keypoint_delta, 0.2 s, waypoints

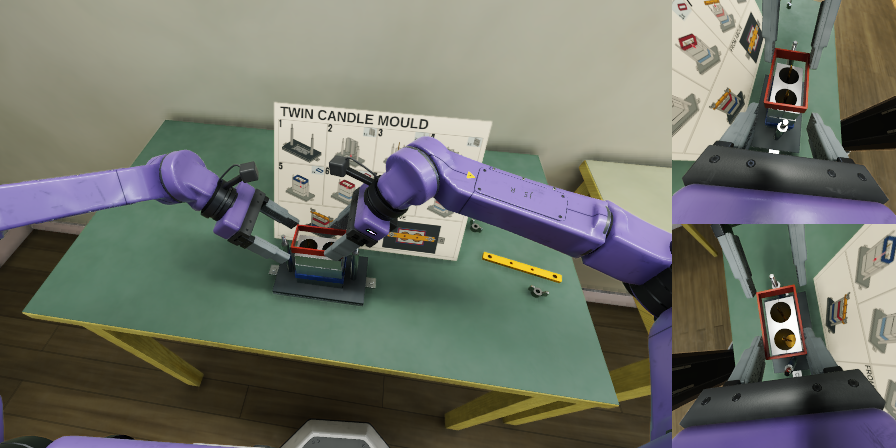R 1 493 331, -55 84 2, 15 7 99, 54. L -94 509 343, 75 66 -11, -14 -1 -99, 69. Base. Camera 1493, 0 80 60, 100 0 0

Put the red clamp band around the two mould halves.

R501512504501498505497500485 L506501499501499499501499499 B500500500
